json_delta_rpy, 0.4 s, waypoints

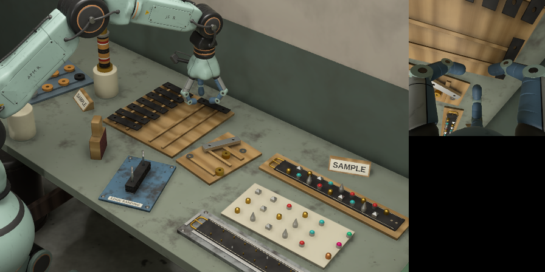R 551 -225 77, -2 0 -100, 97 -26 -2, 41, tips 0 -29 133, 24 14 132, -24 14 132. Base. Camera -756 -1235 1133, 65 49 -58, 62 -78 2

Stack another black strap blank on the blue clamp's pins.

{"arm": {"position": {"x": 74.4, "y": 12.5, "z": -31.5}, "rotation": {"roll": 0.0, "pitch": -0.5, "yaw": 14.9}, "thumb": {"thumb_x": 0.0, "thumb_y": -0.5, "thumb_z": -0.7}, "index": {"index_x": 0.3, "index_y": 0.1, "index_z": 0.1}, "middle": {"middle_x": -0.2, "middle_y": 0.2, "middle_z": 0.1}}, "base": {"forward": -0.1, "left": 0.1, "turn_left": 0.0}}
